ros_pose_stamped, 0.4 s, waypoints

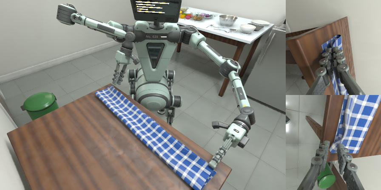R 407 -224 815, 30 -30 -90, 63 -65 43, 20. L 864 173 786, 66 -69 -31, 22 -22 95, 2. Camera 1164 -86 1339, -77 1 -63, -1 100 2
right_pose: {position: {x: 0.4066, y: -0.2237, z: 0.8154}, orientation: {x: 0.904, y: 0.367, z: 0.085, w: 0.203}}
right_gripper: {position: 0.0199}
left_pose: {position: {x: 0.8639, y: 0.1729, z: 0.7855}, orientation: {x: 0.751, y: 0.303, z: 0.218, w: 0.545}}
left_gripper: {position: 0.0016}

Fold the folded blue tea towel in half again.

right_pose: {position: {x: 0.3889, y: -0.2455, z: 0.8202}, orientation: {x: 0.916, y: 0.373, z: 0.060, w: 0.137}}
left_pose: {position: {x: 0.8639, y: 0.1729, z: 0.7854}, orientation: {x: 0.751, y: 0.303, z: 0.218, w: 0.544}}
left_gripper: {position: 0.0001}
